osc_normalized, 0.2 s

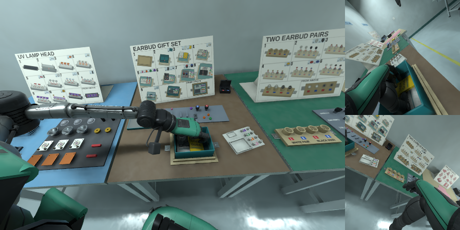R 302 -422 235, 0 0 -100, 98 21 0, 96, tips 15 -12 123, 21 106 124, 4 106 125, -13 107 122, -28 104 102. L 398 64 24, 8 -20 -98, -39 89 -21, 21, tips 16 -22 107, 17 -72 108, 6 -44 69, -9 -40 62, -21 -40 56. Base. Camera 170 32 424, 62 30 -72, 36 -93 -8

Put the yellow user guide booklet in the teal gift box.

[0.000, 0.000, 0.000, 0.000, 0.000, 0.000, -1.00, 0.000, 0.000, 0.000, 0.000, 0.000, 0.000, 0.000, 0.000, 0.000, 0.000, 0.000, 0.000, 0.000, 0.000, 0.000, 0.003, -0.009, -0.004, 0.000, 0.000, 0.000, 0.73, 0.002, -0.017, -0.007, 0.002, 0.015, -0.005, 0.000, 0.000, -0.012, 0.000, 0.000, -0.008, 0.000, -0.004, -0.009, 0.000, 0.000, 0.000]
